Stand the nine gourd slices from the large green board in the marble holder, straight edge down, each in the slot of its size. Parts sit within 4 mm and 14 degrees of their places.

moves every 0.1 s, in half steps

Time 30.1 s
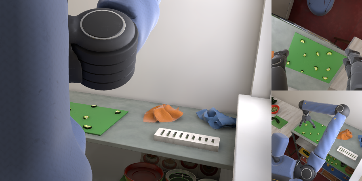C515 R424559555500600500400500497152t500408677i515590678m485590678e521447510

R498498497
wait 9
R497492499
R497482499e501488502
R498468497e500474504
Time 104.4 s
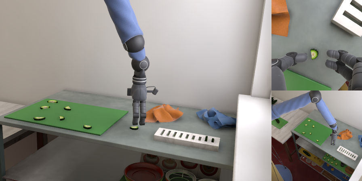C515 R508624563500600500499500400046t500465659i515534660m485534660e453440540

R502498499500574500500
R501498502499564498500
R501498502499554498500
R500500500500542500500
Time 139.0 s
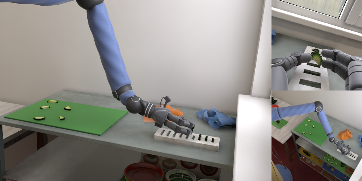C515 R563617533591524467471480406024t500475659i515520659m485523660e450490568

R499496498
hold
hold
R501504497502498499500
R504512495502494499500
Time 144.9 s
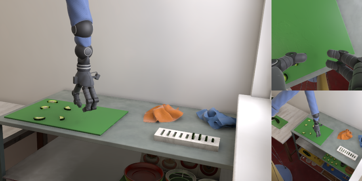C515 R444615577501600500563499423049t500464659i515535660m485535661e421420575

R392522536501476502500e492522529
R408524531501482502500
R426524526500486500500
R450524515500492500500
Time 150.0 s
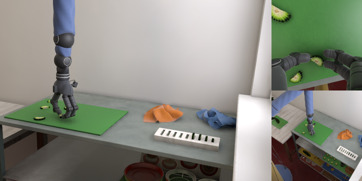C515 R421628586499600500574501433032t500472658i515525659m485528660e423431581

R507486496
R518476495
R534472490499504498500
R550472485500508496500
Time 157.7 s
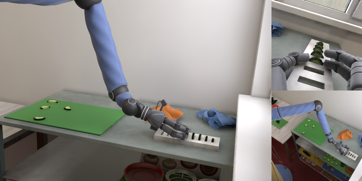C515 R559622536592530474479481404036t500470658i515528659m485530660e448490571

R496496498t500496500i500504500m500502500
R494494499i500504500m500502500
R494492499m500502500
hold
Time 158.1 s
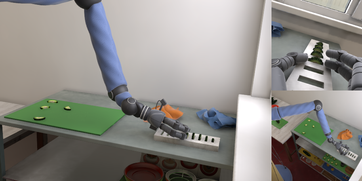C515 R559622536592530474479481404043t500467658i515532660m485532660e448490571

hold
hold
R499490498
R496482500t500497501i500503502m500503501
R484470505499500503500
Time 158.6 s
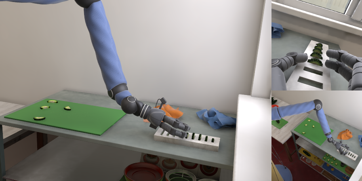C515 R558620536592530474479481404046t500465659i515533661m485534660e447488572

R468464513502500506500t500497501
R445462526508500516500t500499501
R424462537513502527500
R412464545523508535500e437394557
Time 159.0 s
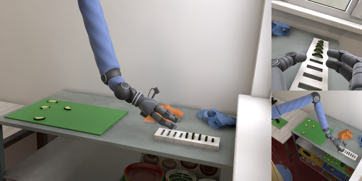C515 R546613542587544476481485403049t500463660i515535661m485535661e439473582

R409472547533514536500e438394545
R412478545539520534500e448402526
R416484543542526535500e461408506
R418486543541530533500
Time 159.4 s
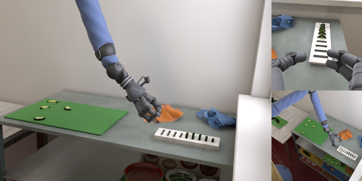C515 R527610552570569480468506406049t500463660i515535661m485535661e427451588

R420490542539532532500
R418490543539536532500
R419492540538540530500
R420492542537544528500
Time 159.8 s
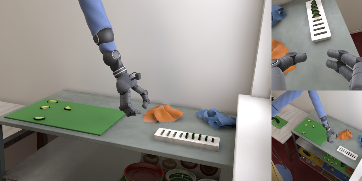C515 R509609561550586486442521422049t500463660i515535661m485535661e423434583

R419494540533546526500
R420494542529548527500
R420498542528548525500
R422498541525550524500e518480462
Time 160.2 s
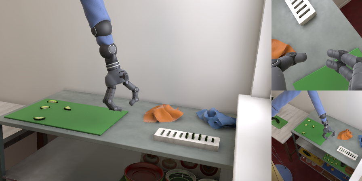C515 R492609569530595491416522451049t500463660i515535661m485535661e425424574

R419500540522554524500
R420500542520556523500
R420500542517554520500
R420500542515556519500
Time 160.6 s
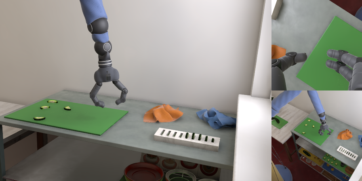C515 R474609579513599496401513492049t500463660i515535661m485535661e428419566

R419500540511556517500
R421502539509556513500
R419502540508558512500e520514483
R417504541505558511500
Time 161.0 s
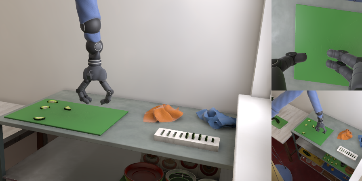C515 R457611587503600499406503534049t500463660i515535661m485535661e431418560

R417504541503558508500
R417504541502560503500
R418504539501560502500
R416504540500558500500
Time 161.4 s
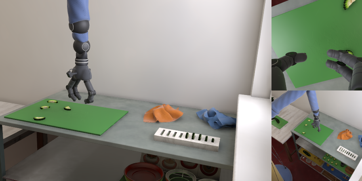C515 R440612596501600500430500571049t500463660i515535661m485535661e434421557

R416506540500558500500
R417506541500560500500
R417508541500560500500e518546517
R416510540500558500500e517550520
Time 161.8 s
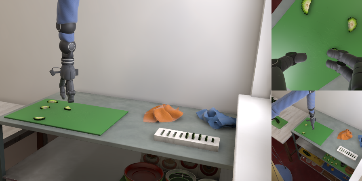C515 R422614605501600500466500594049t500463660i515535661m485535661e438428559

R415510541500558500500e520558520
R416510543501560502500e524566518
R417512541501558502500e523572521
R420514538500554500500e521580525
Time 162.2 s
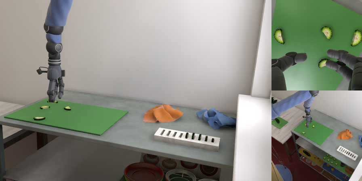C515 R404617614500600500509500600049t500463660i515535661m485535661e442440562

R424516537500548500500e519584526
R431518533500540500500
R444518527500530500500
R459520517500518500500
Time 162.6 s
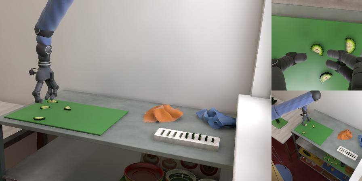C515 R391622621500600499535501594049t500463660i515535661m485535661e445456567

R473518510502508499500
R485512503
hold
hold
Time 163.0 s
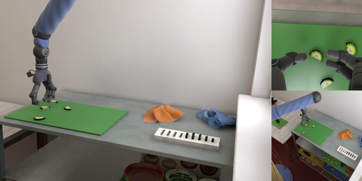C515 R388624622500600500537500593049t500463660i515535661m485535661e446463569

hold
hold
hold
R501498497
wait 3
R500508496t500501499i500499500m500499500
R500520496t500503498i500498499m500497499
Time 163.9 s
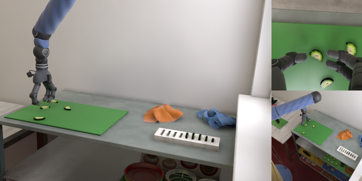C515 R389625622500600500537500593049t500464660i515535661m485535661e446463569

R501526497t500501500i500499500m500499500
R501520497t500502499i500499499m500498499
R500516496t500499500i500500499m500500499
R498510497
